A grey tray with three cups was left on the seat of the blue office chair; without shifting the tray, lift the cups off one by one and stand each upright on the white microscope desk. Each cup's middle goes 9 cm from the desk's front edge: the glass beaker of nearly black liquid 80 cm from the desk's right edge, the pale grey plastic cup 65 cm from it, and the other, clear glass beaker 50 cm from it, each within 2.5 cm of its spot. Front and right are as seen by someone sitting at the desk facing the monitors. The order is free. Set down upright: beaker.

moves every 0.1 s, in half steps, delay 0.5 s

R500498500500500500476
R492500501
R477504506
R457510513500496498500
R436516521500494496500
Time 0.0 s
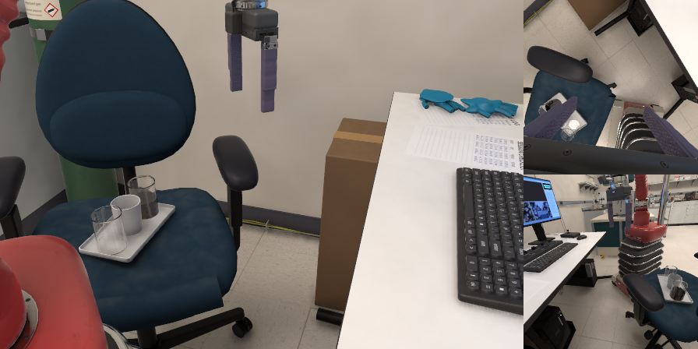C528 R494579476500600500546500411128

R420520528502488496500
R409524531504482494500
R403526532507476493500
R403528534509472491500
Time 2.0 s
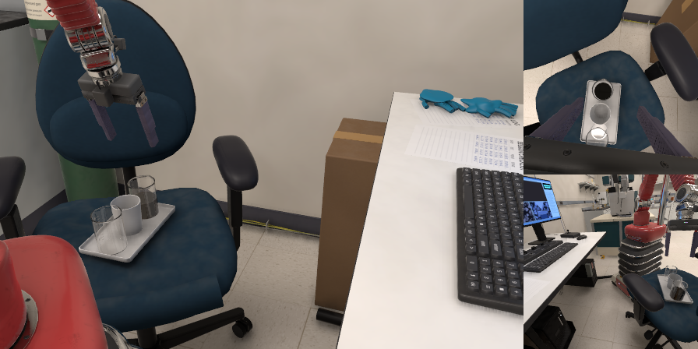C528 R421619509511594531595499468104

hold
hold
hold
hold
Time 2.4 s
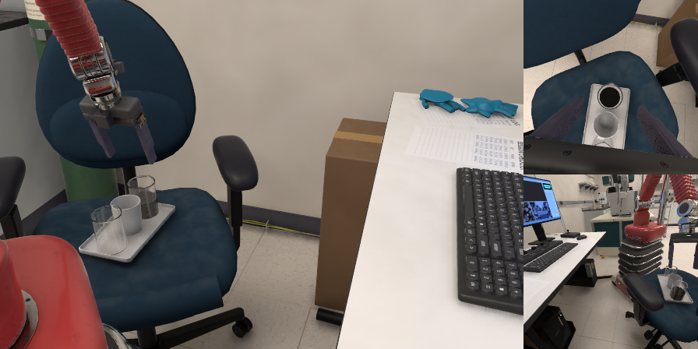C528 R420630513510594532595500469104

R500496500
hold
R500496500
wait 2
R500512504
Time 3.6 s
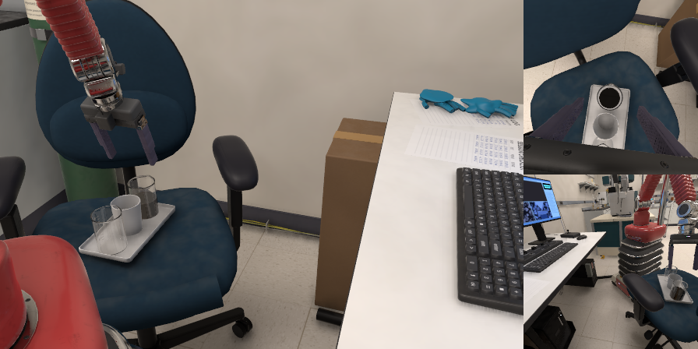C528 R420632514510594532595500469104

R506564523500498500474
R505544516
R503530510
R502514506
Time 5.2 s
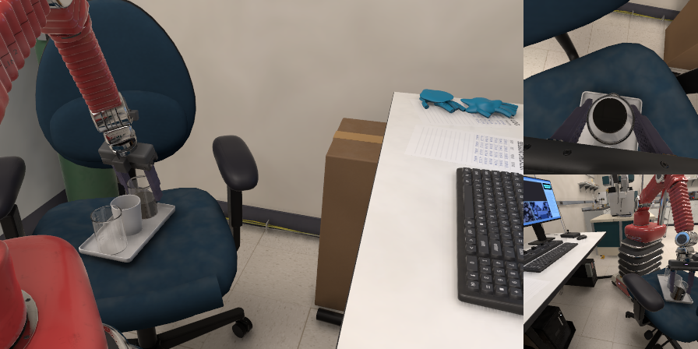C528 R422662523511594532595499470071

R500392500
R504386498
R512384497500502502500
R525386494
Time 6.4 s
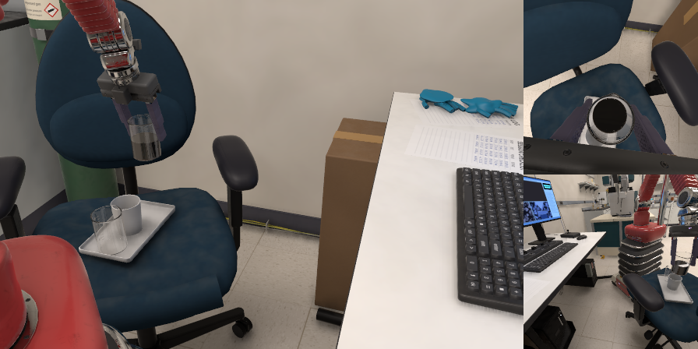C528 R432613521512594532594500466071

R611476469500518498500
R611482469500518498500
R609490469498520500500
R611494467498522500500
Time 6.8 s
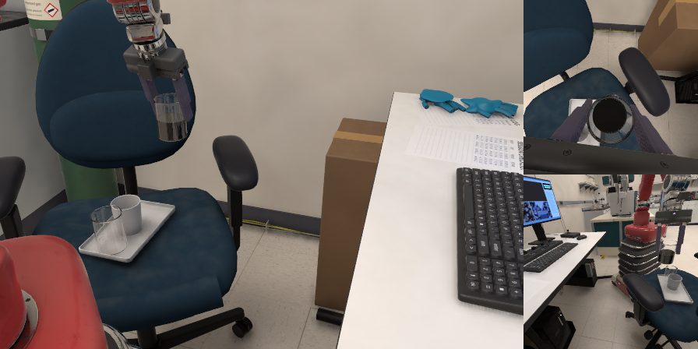C528 R450602516514594531591500458071

R611496469500522498500
R611496469500522498500
R611496469500520498500
R609496467500520498500
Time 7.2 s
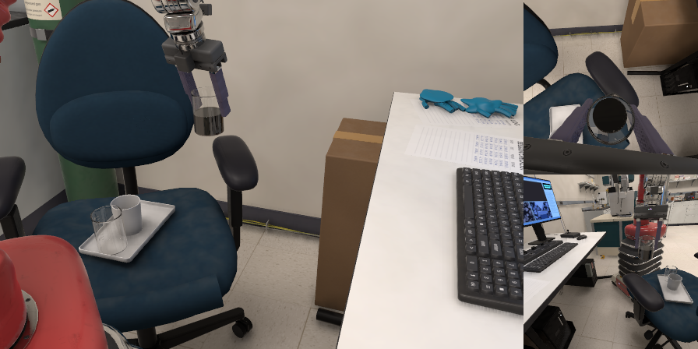C528 R473597509518594529585500447071

R609494467500520498500
R611496469500520500500
R611496469500520500500
R611496469500518498500
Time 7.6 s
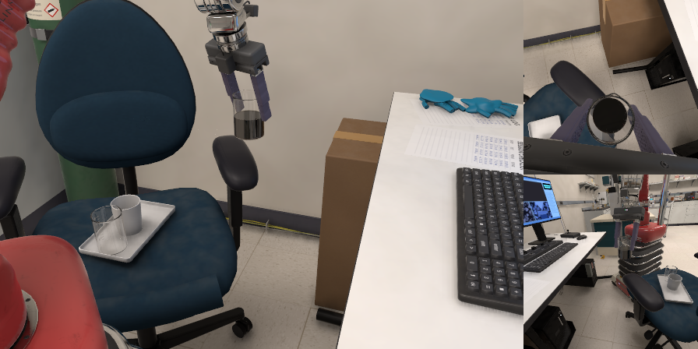C528 R497597503522594525575500434071

R609496469500516498500
R609496467500516500500
R609496469500514498500
R609498469500512498500
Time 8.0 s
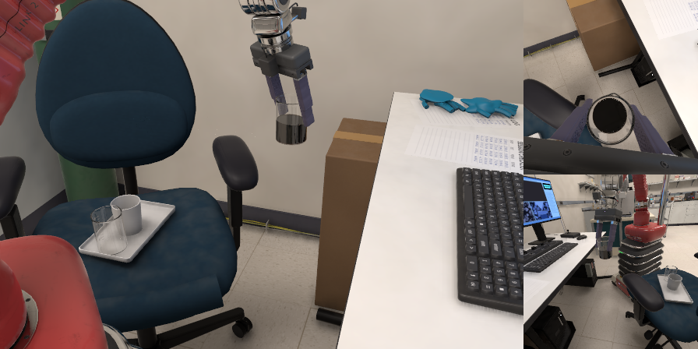C528 R524597495526594521563500422071

R609502469500510498500
R609506469500508500500
R605514470
R599522472500502498500
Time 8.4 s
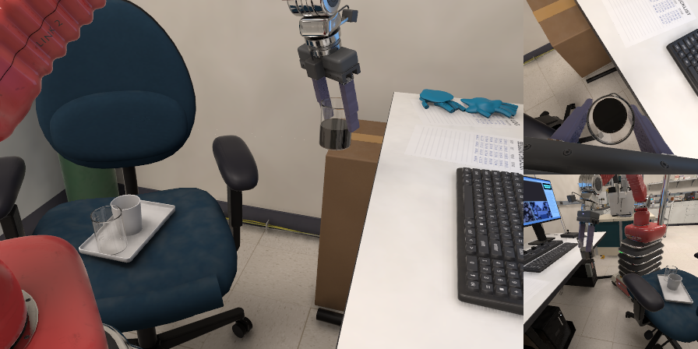C528 R548597488528594518553500415071

R578534478
R553540486502502498500
R529540494
R510532497500500498500
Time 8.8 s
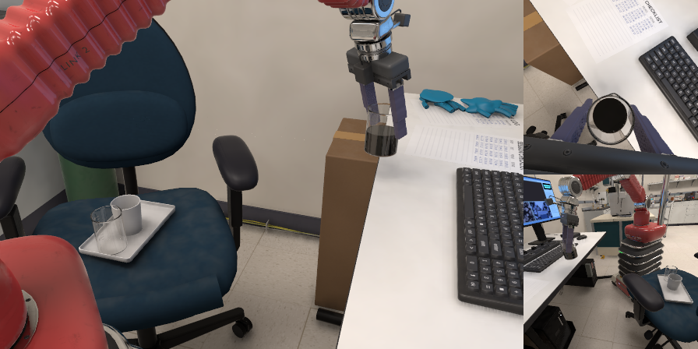C528 R569598483529594516547500412071

R500516500
R498502500
hold
hold
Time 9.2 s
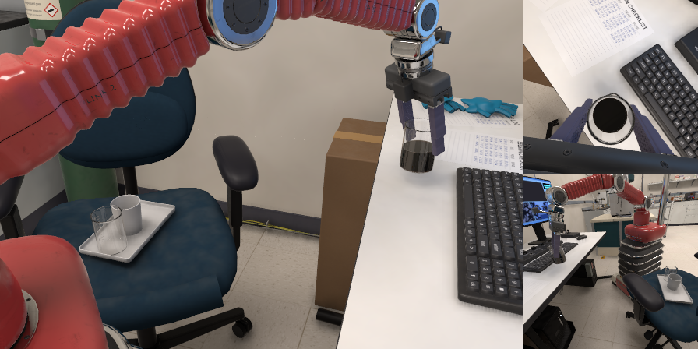C528 R586605478530594516546500411071

hold
R498500500
R498504500
R500508498
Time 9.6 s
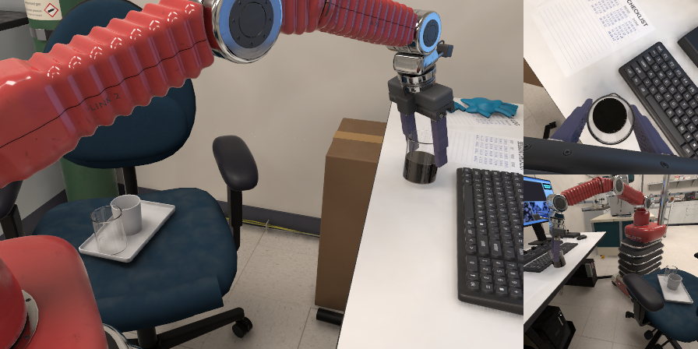C528 R587610478531594516546500411071

R500508498
R500508500
R498506500
R498496500
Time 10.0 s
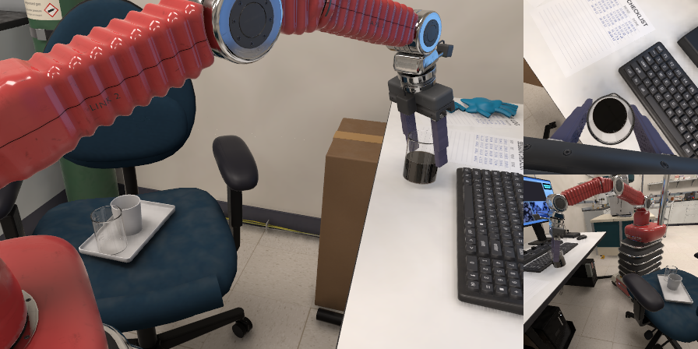C528 R587611478530594516546500411071

hold
hold
hold
hold
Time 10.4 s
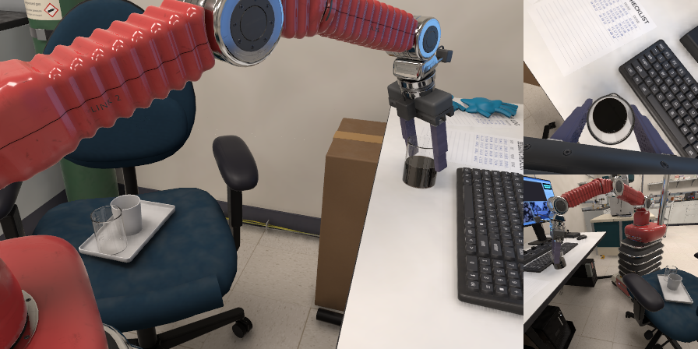C528 R587613478530594516546500411071

hold
R500496500500500500533
hold
hold
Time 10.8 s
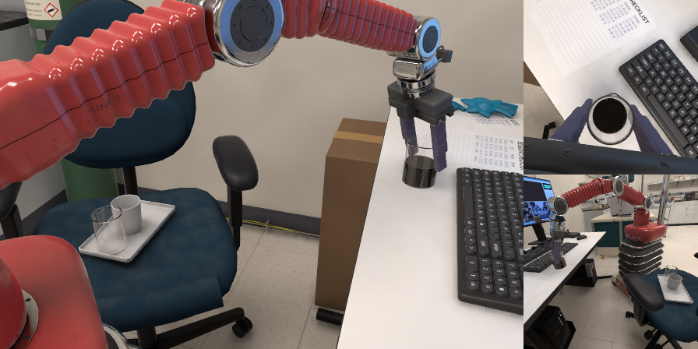C528 R587613478530594516546500411071

hold
hold
R498498500
hold
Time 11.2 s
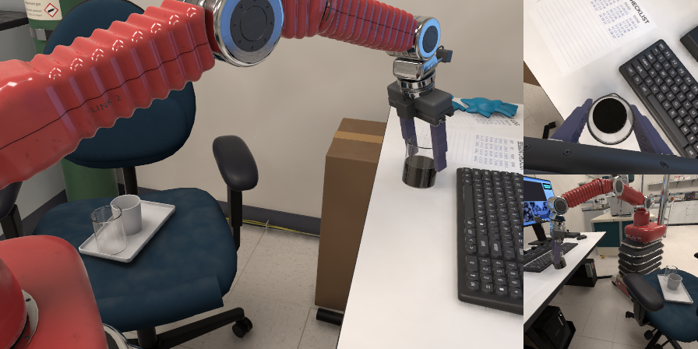C528 R587613478530594516546500411071

hold
hold
hold
R494484496
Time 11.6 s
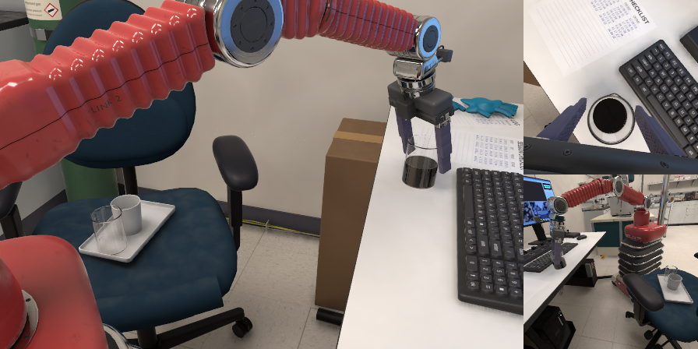C528 R587613478530594516546500411097

R491468493
R483444491
R475432488
R469428489
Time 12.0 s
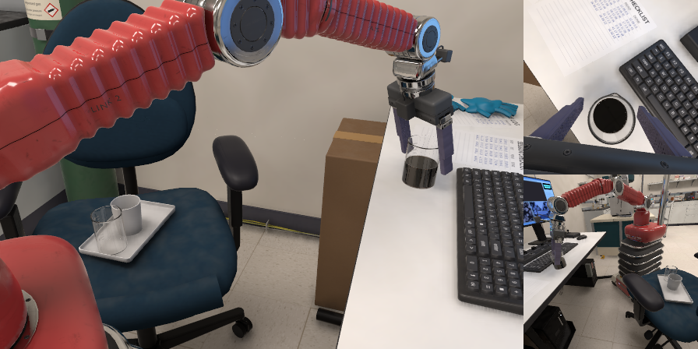C528 R587613478530594516546500411104

R462438493
R442450499
R421464504
R403480510500496502500
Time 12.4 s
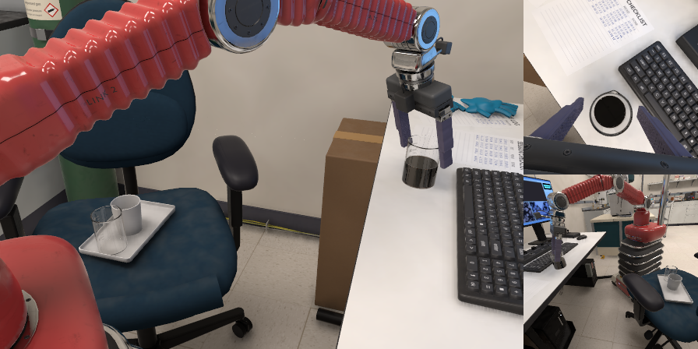C528 R585607477530594516546500411104

R395492512498494504500
R390502515498492504500
R392510517498490504500
R392514519498488506500
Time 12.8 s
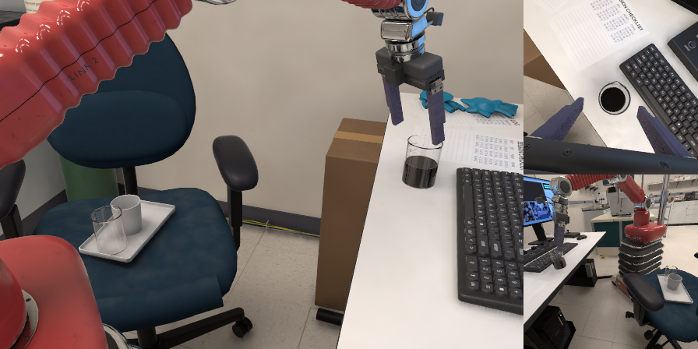C528 R577594475531594516546500411104

R392516519495486508500
R392516519495484508500
R392516519495484508500
R390514517495482508500
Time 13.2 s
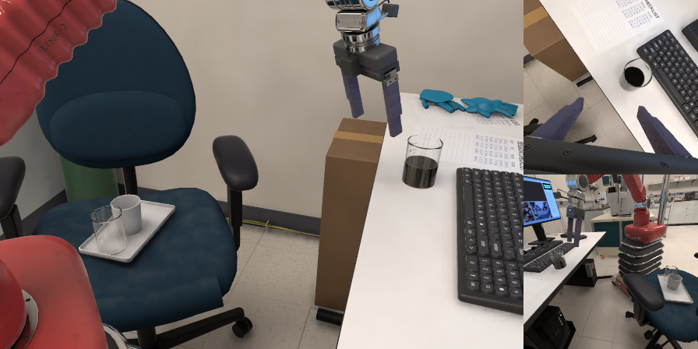C528 R555592478529594516550500413104

R390514517493482507500
R392516517493480507500
R392516519493480507500
R392516517493480507500
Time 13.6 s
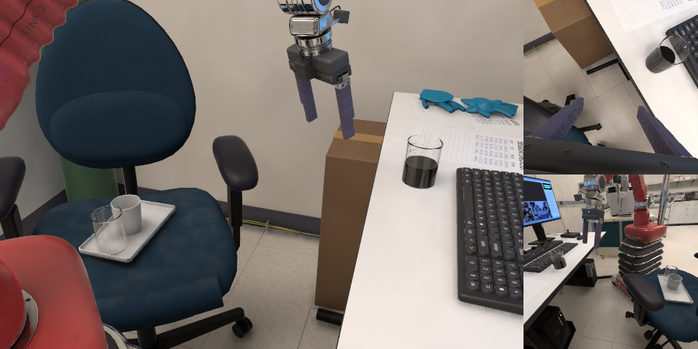C528 R532596482524596517558500419104

R390516517493478507500
R392514517493478507500
R392514517493478507500
R392516517491480507500
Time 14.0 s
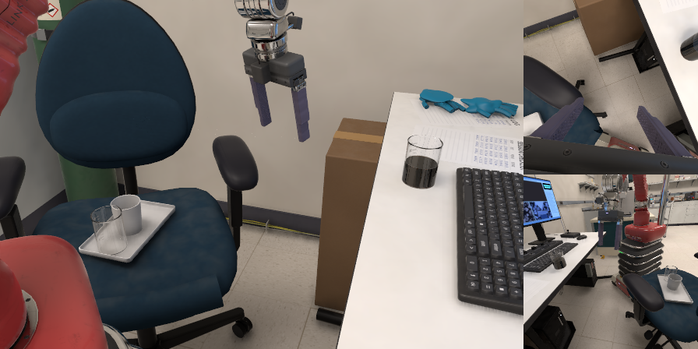C528 R509600486517597515569499427104

R392518515491480507500
R394520516494480505500
R394522518494482505500
R394526518494484505500
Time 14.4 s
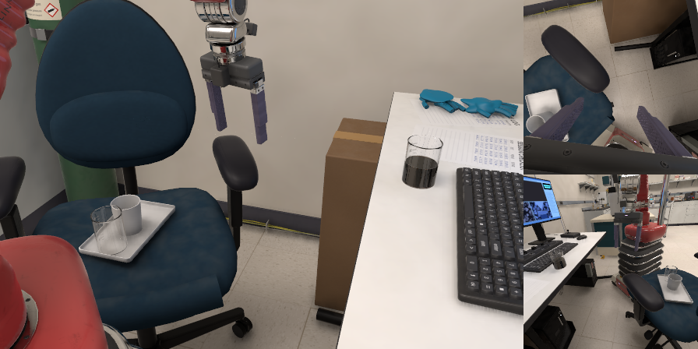C528 R483604490510599512580499441104

R396528516494484505500
R398532516494484504500
R402540516494486502500
R406548517496490502500
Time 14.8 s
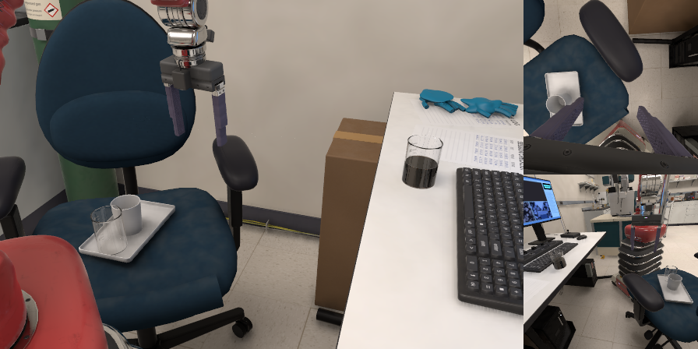C528 R462608493505600508588499452104

R411556515498492504500
R423566514498494504500
R437574511500496502500
R459578507500498500500
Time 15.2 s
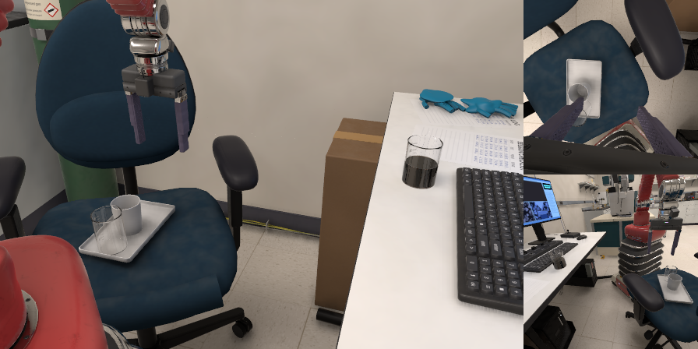C528 R437616497502600502593499464104

R478574502
R492558501
R498538502
R500518500
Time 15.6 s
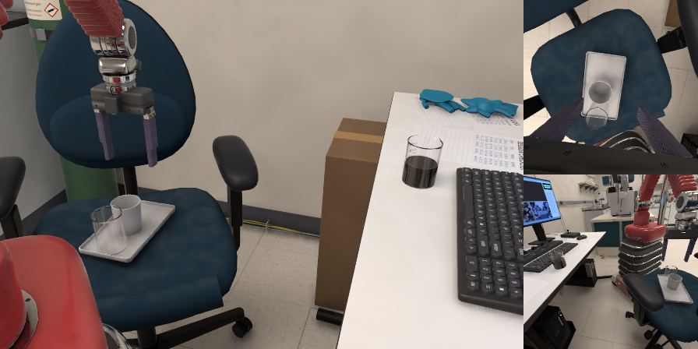C528 R420629500500600500595500469104

hold
hold
hold
R502512502
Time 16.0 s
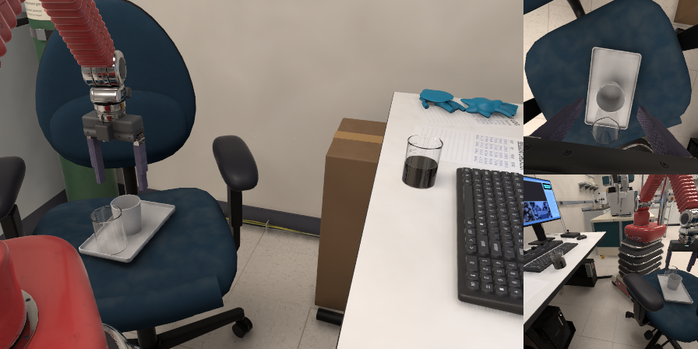C528 R415643501501600499595499470104

R502528502
R500548500
R500562500
R500568500
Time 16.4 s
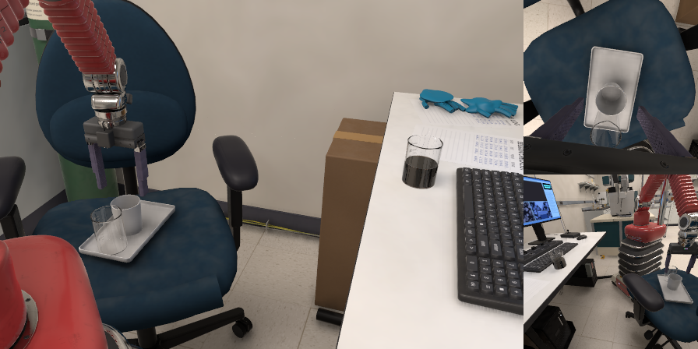C528 R415645501500600500595500470104

R500560500502500500474
R500546500
R500532500
R500514502
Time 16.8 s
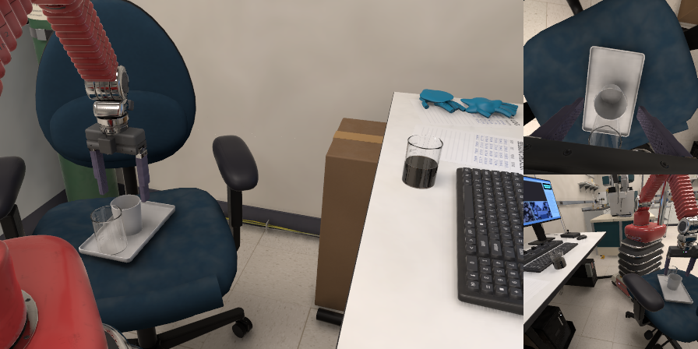C528 R415653501500600499595499470104

R500504500
hold
R500498500500500500489
R500496500
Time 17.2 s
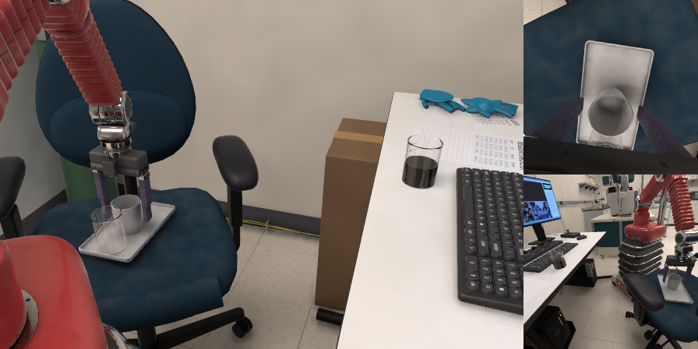C528 R415665501500600500595500470104

hold
hold
hold
hold
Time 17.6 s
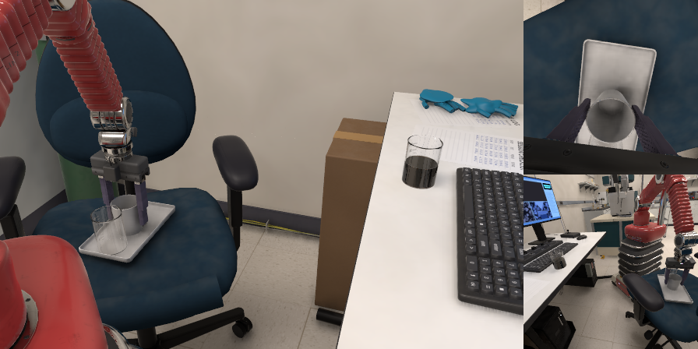C528 R415667501500600500595500470078

R500482500
R500464500
R500438500
R500418500
R500398500
R504390498
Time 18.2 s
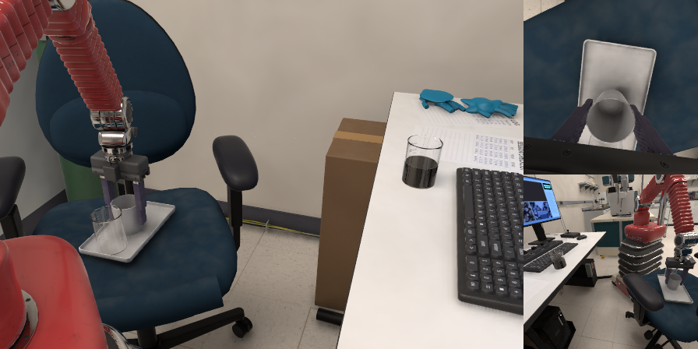C528 R416667501500600500595500470070

R512388495
R521390492
R533394485498502500500
R546400480498504500500
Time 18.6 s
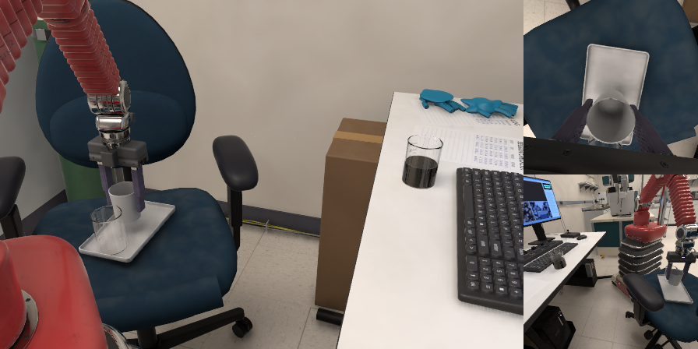C528 R416655501500600501595500470070

R562410475498508500500
R575422470498508500500
R585434467498510500500
R591446465500510500500
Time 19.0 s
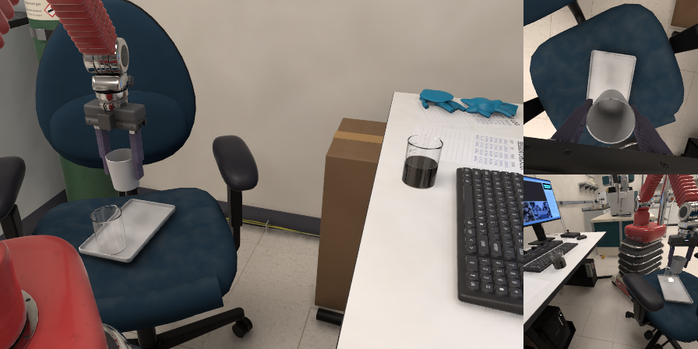C528 R418632500500600501595500470070

R595458462500512500500
R599466462498514500500
R602476460498514500500
R604482460500514498500
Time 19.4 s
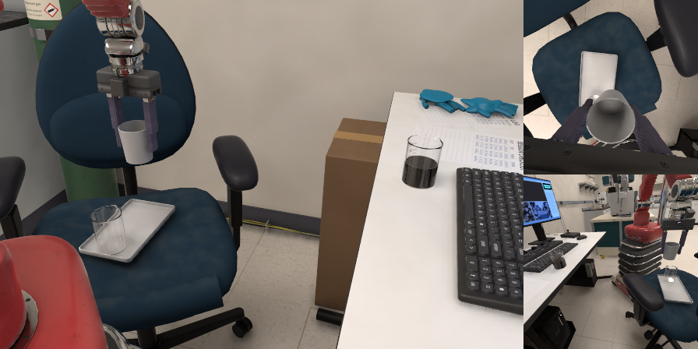C528 R433611494500600500594500465070

R604488458500514498500
R604494458498516498500
R604496458498516498500
R604498458500516500500
